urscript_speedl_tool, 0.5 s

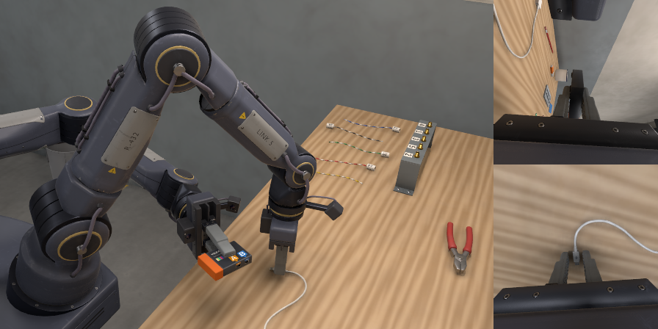R 101 667 796, 0 100 0, -15 0 -99, 22. L -4 562 682, 47 0 -88, -1 -100 -1, 17. Camera 689, 3 49 87, 100 -5 0

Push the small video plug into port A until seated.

speedl(in_tool([-0.001, 0.000, 0.014, 0.00, 0.00, 0.00]), a=5) # right
rq_move(203) # right
speedl(in_tool([0.000, 0.000, 0.000, 0.00, 0.00, 0.00]), a=5) # left
rq_move(254) # left
